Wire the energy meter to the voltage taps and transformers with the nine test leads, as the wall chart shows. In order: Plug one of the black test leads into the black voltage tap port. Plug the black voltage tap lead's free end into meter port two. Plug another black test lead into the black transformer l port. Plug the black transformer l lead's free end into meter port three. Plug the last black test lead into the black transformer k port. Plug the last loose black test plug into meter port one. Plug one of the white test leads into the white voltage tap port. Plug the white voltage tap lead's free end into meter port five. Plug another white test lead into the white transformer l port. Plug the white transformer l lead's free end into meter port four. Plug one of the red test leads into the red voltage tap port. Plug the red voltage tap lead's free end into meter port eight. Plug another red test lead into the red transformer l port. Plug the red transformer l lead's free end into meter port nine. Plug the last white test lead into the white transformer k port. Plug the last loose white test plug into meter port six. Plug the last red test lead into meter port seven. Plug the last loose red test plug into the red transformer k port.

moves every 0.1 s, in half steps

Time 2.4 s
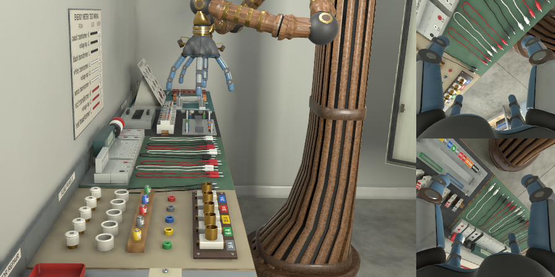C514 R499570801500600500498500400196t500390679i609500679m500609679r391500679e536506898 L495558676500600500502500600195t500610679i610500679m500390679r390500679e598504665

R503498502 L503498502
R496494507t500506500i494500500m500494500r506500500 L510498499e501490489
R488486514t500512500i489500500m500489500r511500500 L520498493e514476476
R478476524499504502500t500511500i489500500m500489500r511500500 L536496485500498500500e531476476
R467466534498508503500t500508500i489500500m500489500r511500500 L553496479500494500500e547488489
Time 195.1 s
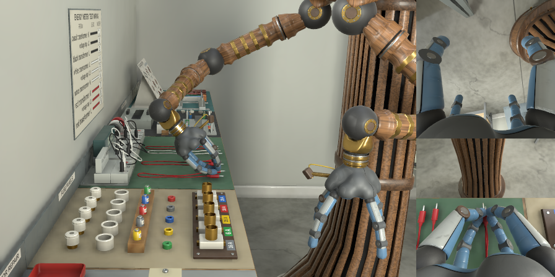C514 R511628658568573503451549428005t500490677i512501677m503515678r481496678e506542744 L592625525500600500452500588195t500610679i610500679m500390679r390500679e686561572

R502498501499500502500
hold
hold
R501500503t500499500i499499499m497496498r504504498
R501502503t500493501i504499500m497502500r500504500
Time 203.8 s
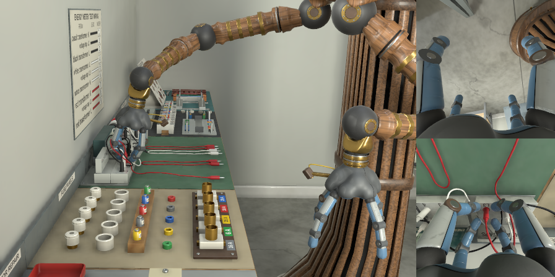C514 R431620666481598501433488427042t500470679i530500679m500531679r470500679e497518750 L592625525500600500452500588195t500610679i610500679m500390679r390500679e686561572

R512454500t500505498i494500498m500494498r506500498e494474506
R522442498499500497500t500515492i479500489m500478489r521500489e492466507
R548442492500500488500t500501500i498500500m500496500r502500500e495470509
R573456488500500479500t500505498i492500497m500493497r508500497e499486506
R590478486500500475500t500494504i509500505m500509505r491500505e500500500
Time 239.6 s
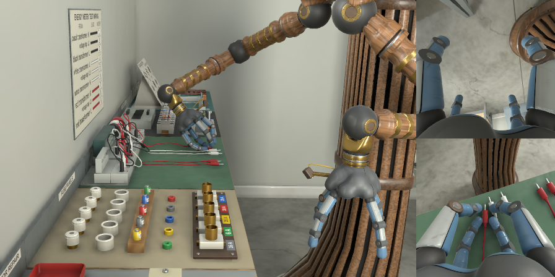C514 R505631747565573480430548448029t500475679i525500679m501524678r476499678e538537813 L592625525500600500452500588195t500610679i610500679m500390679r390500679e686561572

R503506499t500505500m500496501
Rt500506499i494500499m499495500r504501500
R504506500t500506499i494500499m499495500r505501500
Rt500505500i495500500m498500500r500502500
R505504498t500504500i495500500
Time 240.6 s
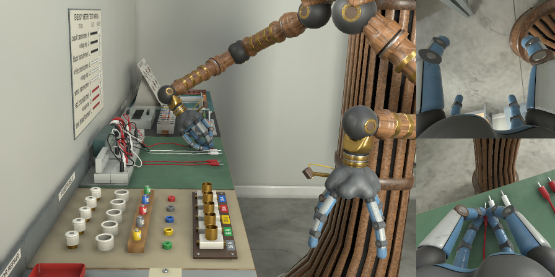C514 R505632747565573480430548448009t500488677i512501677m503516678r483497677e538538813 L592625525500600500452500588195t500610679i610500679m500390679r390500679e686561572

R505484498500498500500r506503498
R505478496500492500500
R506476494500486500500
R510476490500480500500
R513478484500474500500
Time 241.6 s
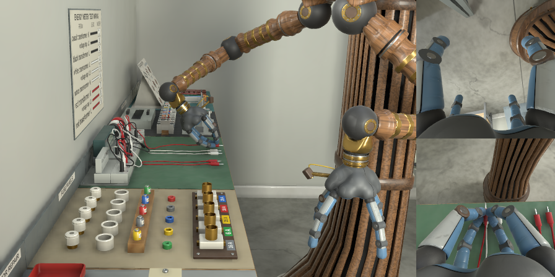C514 R511626740568573501449548428010t500488678i512501677m503517678r483497678e530533808 L592625525500600500452500588195t500610679i610500679m500390679r390500679e686561572

R506514494
R504508497
Rt500500501i500499500m497497499r503503499
R502500501500500500500
hold
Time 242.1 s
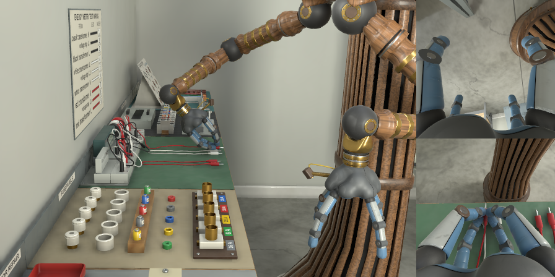C514 R511628739568573502450548428010t500488678i512501677m502517679r482497678e530534806 L592625525500600500452500588195t500610679i610500679m500390679r390500679e686561572

hold
R501500503t500502498i496499498m498494497r506503497
R499502502t500500499i499499499m498496498r504503498
R499504502t500495500i504499501m498500499r500503499
R500506500t500491501i509499502m497503500r497503500
R500508500t500492502m497504501r496503501
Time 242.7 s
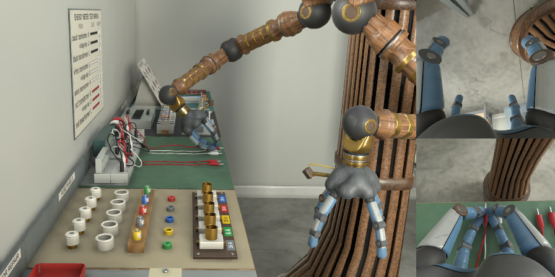C514 R511629739568573502450548428015t500484678i515500678m503518678r482497677e529535806 L592625525500600500452500588195t500610679i610500679m500390679r390500679e686561572

R500510500t500498501i503500501m496502501r498504501
R500508500m496500501r500504502
R502504501r501503501
Rm499498500
R503498499r500504500
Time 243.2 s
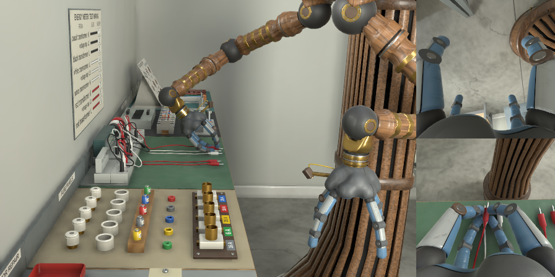C514 R510631740568573502450549428020t500481679i519500679m499521680r481498679e529536805 L592625525500600500452500588195t500610679i610500679m500390679r390500679e686561572

R503494499
R503490499t500502500i498500500m500498499r500503500
R501484498t500504498i493500497m501491495r508501496
R500478496t500511494i484500491m500481489r518500490
R497474489t500515491i477500485m500474484r526500484
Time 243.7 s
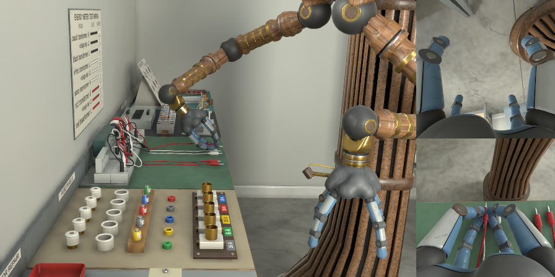C514 R510627739568573502450548428012t500485677i514500677m501516678r483499678e529534806 L592625525500600500452500588195t500610679i610500679m500390679r390500679e686561572

R490472481i480500487r523502486
R481470476t500514491i478500485m498476484r525503484
R479474477t500509494i485500490m497483490r518503489e475486479
R485484485i485500491r517503490
Rt500509495
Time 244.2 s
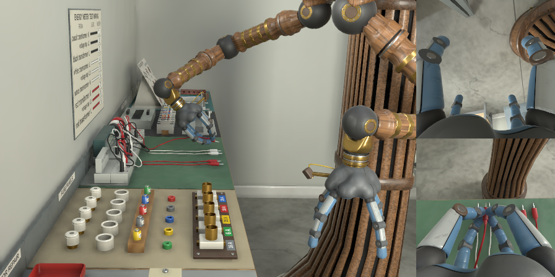C514 R506621733568573502450548428010t500486676i514500676m502515677r485498677e525531802 L592625525500600500452500588195t500610679i610500679m500390679r390500679e686561572

hold
hold
hold
R498486503
R489472508
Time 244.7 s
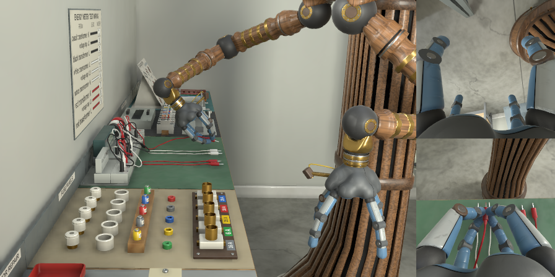C514 R505620734568573502450548428010t500486677i514500676m502515677r485498677e525531803 L592625525500600500452500588195t500610679i610500679m500390679r390500679e686561572

R473462519499500506500r517504490
R458460530499500513500
R449462534499500522500e503452527
R445466533500498532500e511452534
R444470531500498537500e517460535
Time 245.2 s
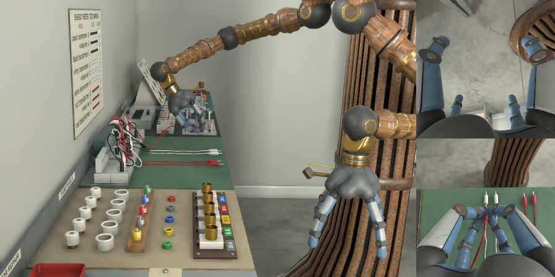C514 R495611740558582501444541428010t500486677i514500676m502515677r485498677e526521809 L592625525500600500452500588195t500610679i610500679m500390679r390500679e686561572

R443472528500500537500t500510494i484500490m496482490r519505489e520464534
R441474524499500538500e521466532
R439476519499500538500t500511493i482499489m496480488r520505488e519474527
R439480514499500538500t500512493i481499488m496479487r522505487e516480520
R440482510499500538500t500514491i479499485m496476484r524505484e518482521
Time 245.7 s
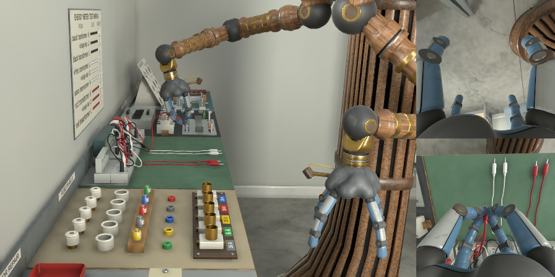C514 R475604747523597502433517428010t500486676i513500676m502515677r484498677e531513817 L592625525500600500452500588195t500610679i610500679m500390679r390500679e686561572

R437482506499498538500i478499484m496475483r525505483
R437484502500498537500i478499485
R437486495499500538500m496475484
R437490490499500538500
R439492487499500538500e507506504
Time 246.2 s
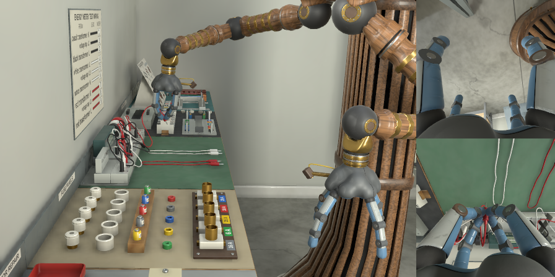C514 R455601747488599502432493427009t500487676i513500676m502515677r485498677e534512820 L592625525500600500452500588195t500610679i610500679m500390679r390500679e686561572

R438496484499500538500e504512500
R438500480499500538500e504524497
R440508476499500538500e500534491
R438522472498500536500e497544485
R437536470499498531500
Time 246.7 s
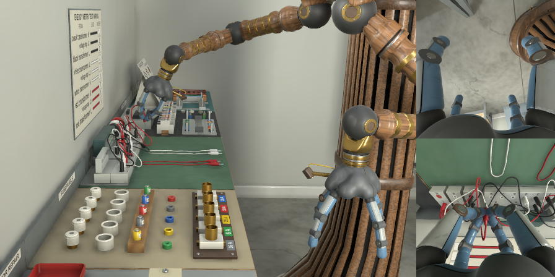C514 R436602741455589501439470427009t500487676i513500676m502515677r485498677e534518818 L592625525500600500452500588195t500610679i610500679m500390679r390500679e686561572

R452548476498500520500
R472554485500500509500
R488548493
R499534497
R503516502t501512492i482499488m495478486r522506486
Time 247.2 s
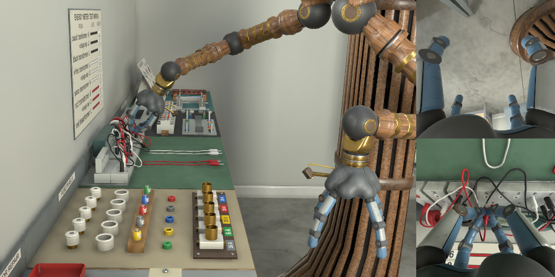C514 R428614737447585501442465426009t500487676i513500676m502515677r485498677e532528812 L592625525500600500452500588195t500610679i610500679m500390679r390500679e686561572

R504504500t501509495i486499492m494483490r517507490
Rt501509495
Rt501509495
Rt501509494
hold
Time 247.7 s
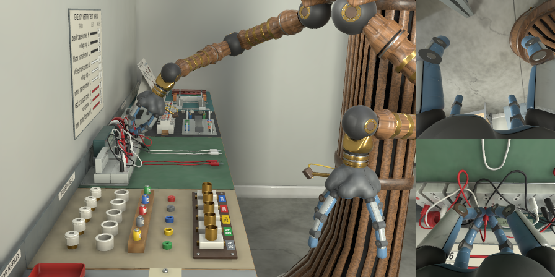C514 R428614737447585501442465427010t500486676i513500676m501515677r484499677e532529812 L592625525500600500452500588195t500610679i610500679m500390679r390500679e686561572

R502500501
R503504504497500494500e490488497
R502506505495498488500
R500506504498498492500t501510494i485499490m494481488r519507488
R501508503t501510494
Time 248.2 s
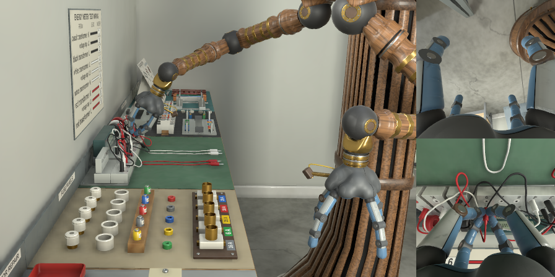C514 R428616738452588498441466427010t500486676i513500676m501515677r484499677e531527812 L592625525500600500452500588195t500610679i610500679m500390679r390500679e686561572

R502508501t501510494
R502504501t501510494i485499491
R502500497
R503498495
R502498492
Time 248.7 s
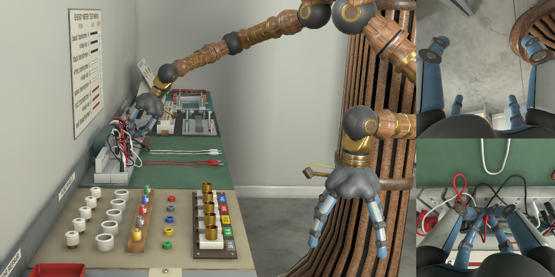C514 R428617737452588499441466427010t500486676i513500676m501515677r484499677e531528811 L592625525500600500452500588195t500610679i610500679m500390679r390500679e686561572

R502498492
R501498494
R501498494
R501498494
R504498493
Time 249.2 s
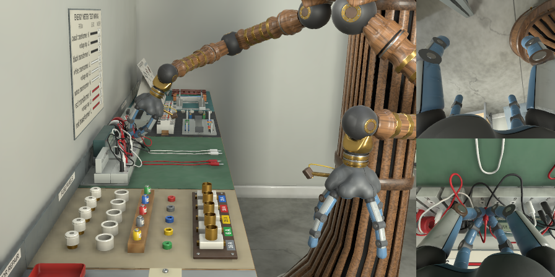C514 R428617735452588499441466427010t500486676i513500676m501515677r484499677e530528810 L592625525500600500452500588195t500610679i610500679m500390679r390500679e686561572

R504500493
R502500492498500499500
R501498494
R501498494500500500500
R502498492
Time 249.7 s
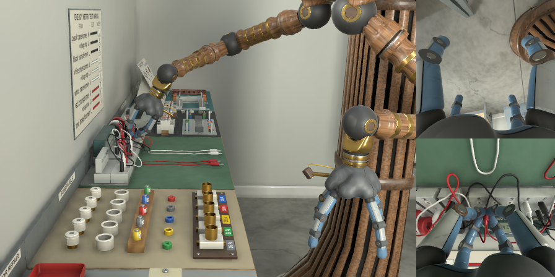C514 R428617733453588498441466427010t500486676i513500676m501515677r484499677e529529809 L592625525500600500452500588195t500610679i610500679m500390679r390500679e686561572

R502498492t501509495m493480488
R503498499
R502498505
R501498510
R501498510
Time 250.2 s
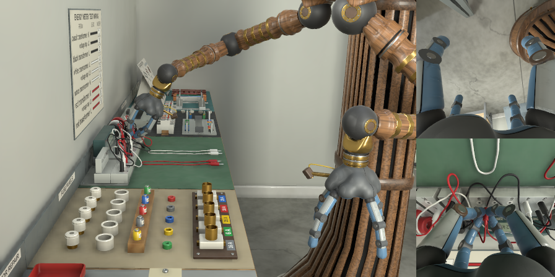C514 R428617733452588498441466427010t500486676i513500676m501515677r484499677e529529809 L592625525500600500452500588195t500610679i610500679m500390679r390500679e686561572

R502500508
R502500508
R501498510
R501498510
R501498510
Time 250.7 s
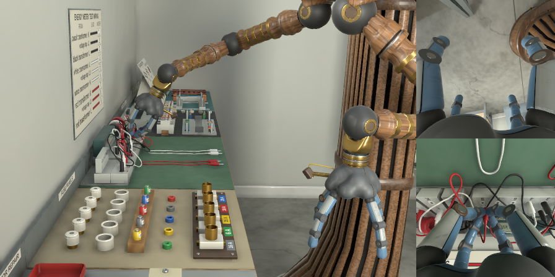C514 R428617735452588498441466427010t500486676i513500676m501515677r484499677e530529810 L592625525500600500452500588195t500610679i610500679m500390679r390500679e686561572

R502498508
R502498508
R502500508e499492502
R502504505t501509494i486499491m493480487r520508487
R502508501
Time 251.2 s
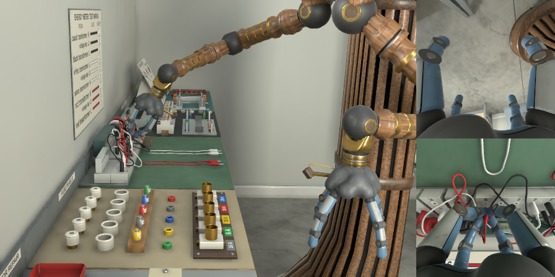C514 R428618737452588498441466427010t500487676i513500676m501515677r484499677e531528811 L592625525500600500452500588195t500610679i610500679m500390679r390500679e686561572

R503508499
Rt501510494i484499490m493478486r521508486
Rt501512493i482499488m493475484r524507484
Rt501513492i480499487m493473482r526507483
Rt500514491i478500485m499474483r526501483
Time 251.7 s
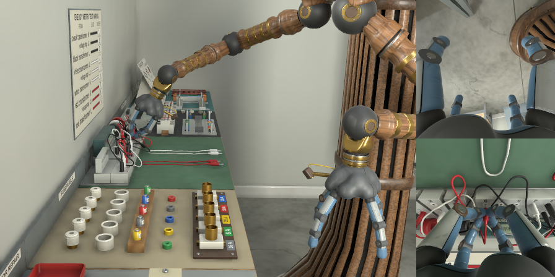C514 R428619737452588498441466427009t500487676i513500676m501515677r484499677e531528811 L592625525500600500452500588195t500610679i610500679m500390679r390500679e686561572

R502504501
R502510501
R503512499
R503514499
R502512501
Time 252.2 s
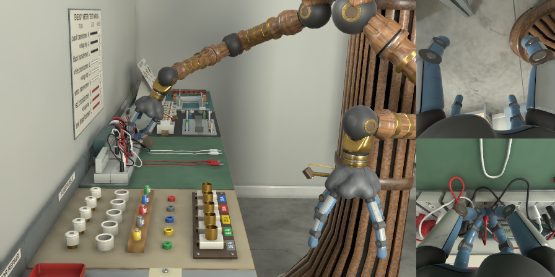C514 R428621737452588498441466427008t500487676i513500676m502515677r485498677e531530810 L592625525500600500452500588195t500610679i610500679m500390679r390500679e686561572

R502514501
R502518501
R502520501
R502520501
hold
hold
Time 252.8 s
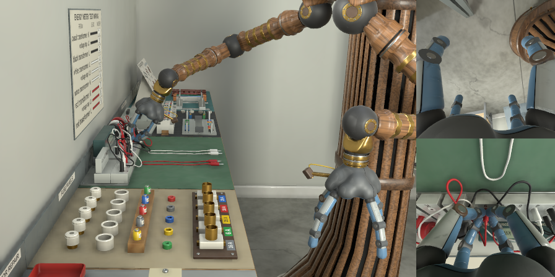C514 R428622737452588498441466427008t500488675i512500675m502515677r485498677e531531810 L592625525500600500452500588195t500610679i610500679m500390679r390500679e685561571

R500508500t500512492i479500486r525502484
R500506500t500506495i488500491m498484489r516502489
R502504501t500493501i504500500m498500498r499502498
R502502501t500485503i515500503m498513501r488502501
R503496502t500483505i517500505m498515503r486502503
R506488501t500487504i516500504m498514503r486501503
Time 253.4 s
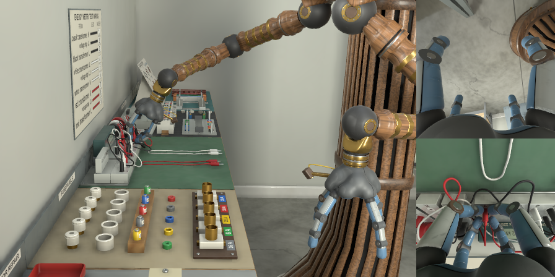C514 R428622737452588498441466427027t500478676i522500677m500524678r476500677e531531810 L592625525500600500452500588195t500610679i610500679m500390679r390500679e686561572

R506480501t500489504i512500503m500506502r494500502
R505470503t500498502i502500501m500497500r502500500
R509454500t500509497i489500496m500488495r511500496
R520442502500500496500t500521489i470500485m500473485r527500485e497462514
R545444502500500484500t500502500i498500500m500500501r500500501e495448518
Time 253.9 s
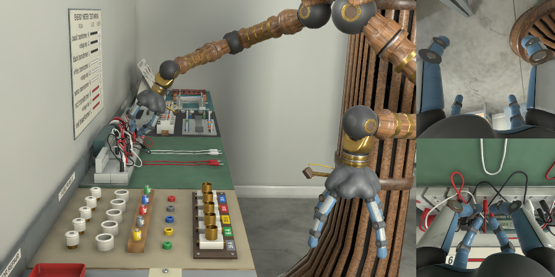C514 R430614737453588498441467427027t500476678i524500677m500522676r477500676e532525813 L592625525500600500452500588195t500610679i610500679m500390679r390500679e686561572

R567454503500500475500t500504499i494500498m500494498r506500498
R580474503502500467500t500491505i513500507m500513507r487500507
R584492505502500463500
R585502504501500462500t500494503e492482498
R585508504501502462500e494486499
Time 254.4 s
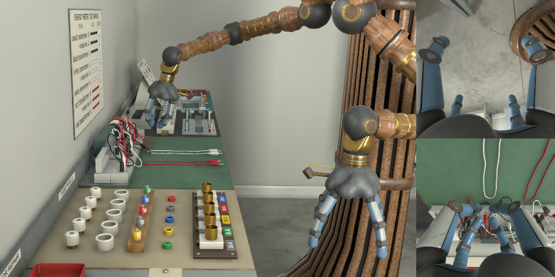C514 R450607738477597499434484427029t500475678i524500678m500524678r476500678e532516816 L592625525500600500452500588195t500610679i610500679m500390679r390500679e686561572

R583510503501502462500e493492496
R583514503501500462500
R582516504502500460500
R580520503502500460500
R577524501502500463500
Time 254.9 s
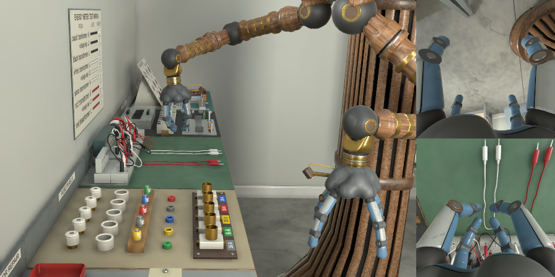C514 R473610739512599500432508427032t500474679i526500679m500526678r474500678e531518815 L592625525500600500452500588195t500610679i610500679m500390679r390500679e686561572

R574528502502500464500e493518487
R569528504500502470500e498518492
R560528503500502479500
R546522503501500487500
R533516502
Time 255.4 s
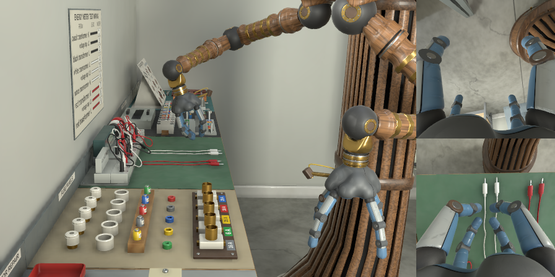C514 R492617739537593500436526428032t500474679i526500679m500526678r474500678e532523814 L592625525500600500452500588195t500610679i610500679m500390679r390500679e686561572

R516508500
hold
hold
R502500501
hold
hold
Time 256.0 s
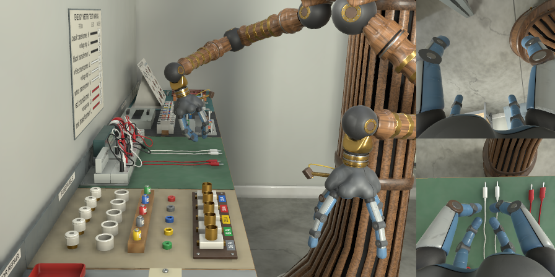C514 R495619739538592501436527428032t500474679i526500679m500526678r474500678e533524815 L592625525500600500452500588195t500610679i610500679m500390679r390500679e686561571

R513498501500500496500
R524498502500500491500
R528500504502500485500
R529500505501502478500
R535506503499502472500
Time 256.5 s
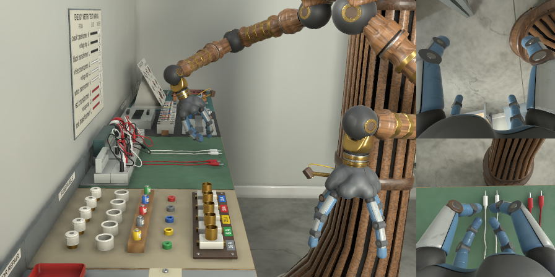C514 R501619740549587501439534428032t500474679i526500679m500526678r474500678e532526814 L592625525500600500452500588195t500610679i610500679m500390679r390500679e686561572

R539512503501500469500e486518476
R535522503501500469500e483520472
R528532504500500475500
R519542503502500485500
R511544501
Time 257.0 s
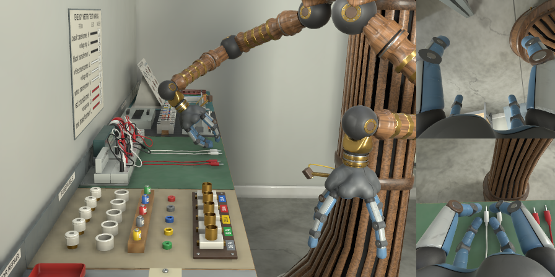C514 R510626740568573501449548429032t500474679i526500679m500526678r474500678e529533807 L592625525500600500452500588195t500610679i610500679m500390679r390500679e686561572

R504534500
R502522501t500503500i498500501m500498501r502500501
R502510501t500506500i496500501m500496501r504500501
R503506499i495500500m499496501
Rt500506500i493500499m499495500r505501500
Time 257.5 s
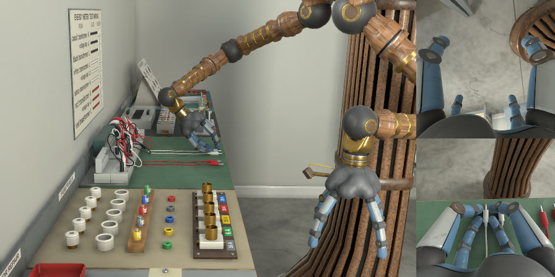C514 R510631740568573501449549429023t500479679i523500680m501521679r478498679e530536805 L592625525500600500452500588195t500610679i610500679m500390679r390500679e686561572

R504504497t500506500i493500499m499495500r505502500
R504506497t500506500i494500500m499495500r505502500
Rt500506500i495500500m499501500r499502500
R505504498t500502500m498499500r501503500
R505504498t500502498i496500497m498495497r505503497
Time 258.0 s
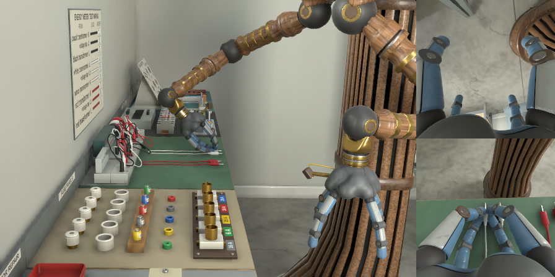C514 R509632740568573501449549429011t500487679i515500679m502517679r482497679e529536805 L592625525500600500452500588195t500610679i610500679m500390679r390500679e686561572

Rt500503497i494500496m498492497r508503497
R505502498r508504496
R504494500t500500499i499500500m497497499r504504499
R504486497
R503476495i500500499r504504498
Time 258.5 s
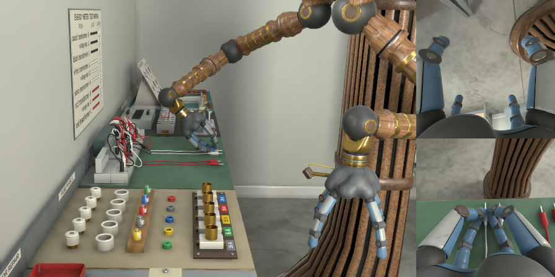C514 R510631740568573501449549429009t500488677i513500678m503516679r483497679e529536805 L592625525500600500452500588195t500610679i610500679m500390679r390500679e686561572

R504470489500498500500t500502500i498500498m497494497r506503497
R506470473500496500500t500503499i496500497m497493496r507503496e484484491
R507476463500494500500
R506492464500494500500t500499500i500499500m497496498r504503498
R507508472t500499500
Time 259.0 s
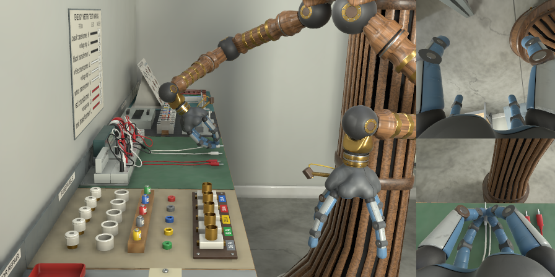C514 R511625732568573504452549427008t500489677i512501676m503516678r483496678e526534802 L592625525500600500452500588195t500610679i610500679m500390679r390500679e686561572

R505514482
R503512495
R502506501t500503499i496500498m497493496r507504496
hold
hold
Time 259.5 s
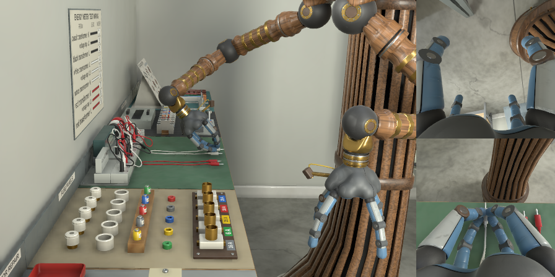C514 R511628730568573504452549427007t500489677i512501677m503516678r484496678e525536800 L592625525500600500452500588195t500610679i610500679m500390679r390500679e686561572

Rt500499500i500499500m497497498r503504498
Rt500499500
R502500501t500498501i502499501m497498499r502503499
R500502500t500495501i505500501m497501500r499503500
R500504500t500492502i507500502m497504501r497503501
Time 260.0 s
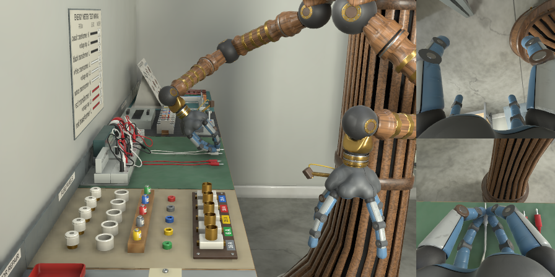C514 R511628730568573504452548427012t500486678i514500677m503517678r482497678e525536800 L592625525500600500452500588195t500610679i610500679m500390679r390500679e686561572

R499506502t500493501i506500502r497503501
R499510502i504500501m497503500
R500512500t500501500i500500501m497500500r500503500
Ri499500500m497499500
R502502501m498498500r502502500
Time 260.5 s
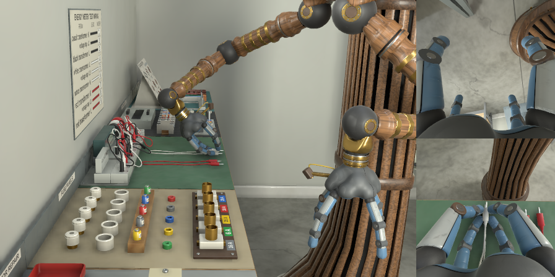C514 R511631730568573504452549427020t500481679i519500679m500521679r480499679e525537799 L592625525500600500452500588195t500610679i610500679m500390679r390500679e686561572

Rm499498500
R502498501m499497500
R502494501r501503500
R502490501t500502500i498500500m500498499r501502499
R503484504t500504498i494500497m500493496r507501496
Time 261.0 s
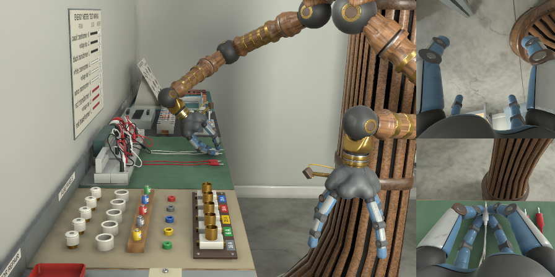C514 R511630730568573504452549427019t500482679i519500679m499520680r480500680e525537800 L592625525500600500452500588195t500610679i610500679m500390679r390500679e686561572

R501480507t500508495i487500493m500486492r514500492
R495474513t500500501i499500500m500497499r502500500e497480510
R489472519t500501500i498500499m499496498r503501499e494474510
R480470523t500508496i488500494m499486493r513502493e495478509
R476472523t500516490i478500486m499476485r524502485
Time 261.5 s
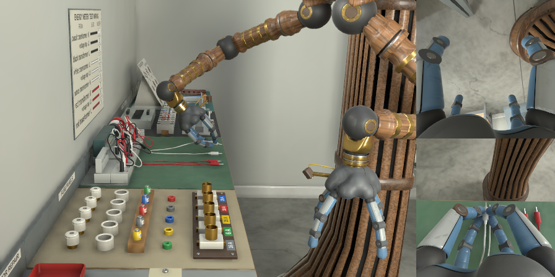C514 R508623734568574504452548427012t500485678i514500677m501517678r483499678e525532802 L592625525500600500452500588195t500610679i610500679m500390679r390500679e686561572

R484482516t500517489i475500483m498473482r527502482
hold
Rr525503483
Rm497475484
hold
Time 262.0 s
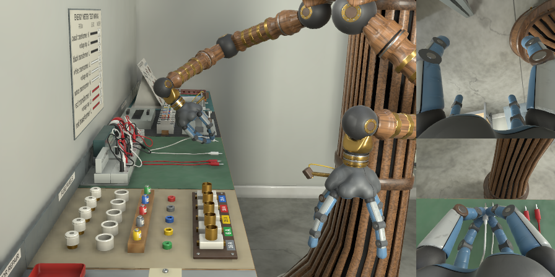C514 R506621736568573504452548427009t500487677i513500677m501515677r485498677e525530803 L592625525500600500452500588195t500610679i610500679m500390679r390500679e686561572

hold
R495486504
R489472508i477499485r525504484
R472462517499500506500
R459460525498500512500
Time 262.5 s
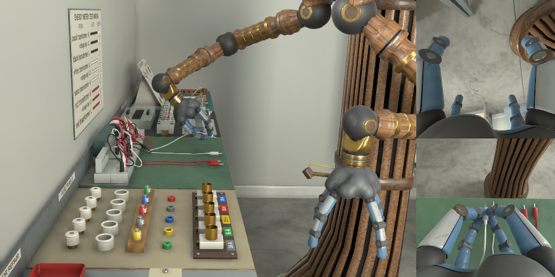C514 R502616737566575504451547427009t500487677i513500677m501515677r485498677e524527804 L592625525500600500452500588195t500610679i610500679m500390679r390500679e686561572

R446462532499500522500e500458521
R439466535500500530500e509452530
R439468535498500536500e516458534
R440472533498500537500e523460538
R441474532498500537500m496475484r525505483
